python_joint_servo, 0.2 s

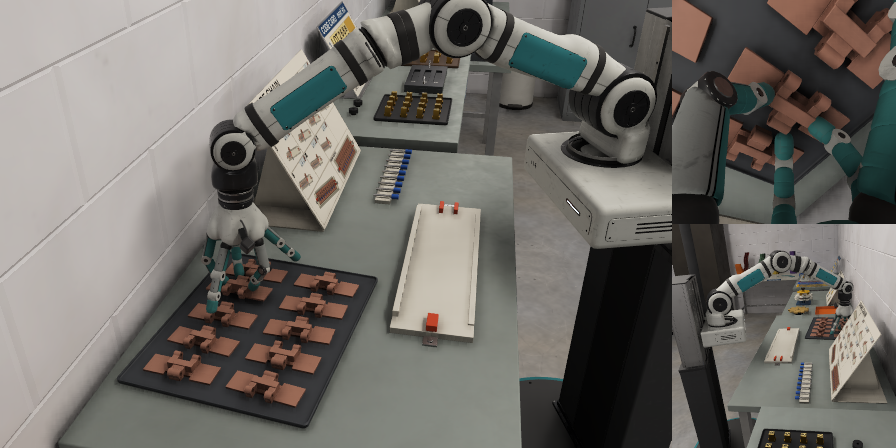R joints -7 57 64 4 57 48, 749 95 32, 2 6 -100, 72 -69 -2, 40, tips 0 -26 146, 103 -33 137, 18 25 147, -16 22 146, -107 -35 134. Torso joints 712. Base. Camera 682 1087 703, -9 -86 -50, -99 11 -2
arm.servo_j([-0.116, 0.996, 1.112, 0.064, 1.003, 0.844])
arm.gripper.move(0.040)
arm.move_thumb(0.000, -0.026, 0.146)
arm.move_index(0.103, -0.033, 0.137)
arm.move_middle(0.018, 0.025, 0.147)
arm.move_ring(-0.016, 0.022, 0.146)
arm.move_little(-0.107, -0.035, 0.134)
torso.move(0.712)
base.move(0.000, 0.000, 0.000)

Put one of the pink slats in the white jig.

arm.servo_j([-0.118, 0.953, 1.134, 0.064, 1.024, 0.848])
arm.gripper.move(0.025)
arm.move_thumb(0.000, -0.023, 0.145)
arm.move_index(0.101, -0.033, 0.138)
arm.move_middle(0.016, 0.021, 0.145)
arm.move_little(-0.106, -0.035, 0.135)
